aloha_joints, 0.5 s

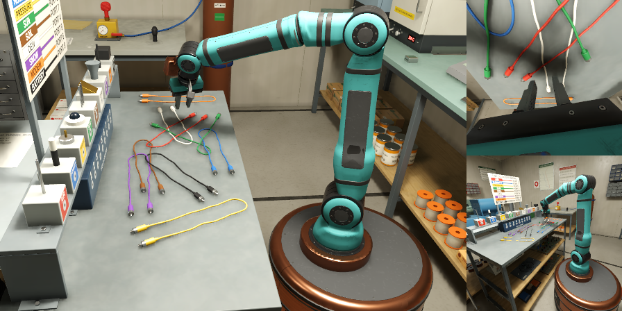R joints 23 -1 111 -21 54 56, 613 -308 881, 14 -38 -91, 93 36 0, 32. Base. Camera 594 1147 1521, -10 -86 -51, -99 10 4
[0.405, -0.019, 1.945, -0.370, 0.948, 0.974, 0.29, 0.000, 0.000, 0.000]

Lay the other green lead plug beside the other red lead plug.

[0.363, 0.080, 1.861, -0.179, 0.817, 0.441, 0.29, 0.000, 0.000, 0.000]
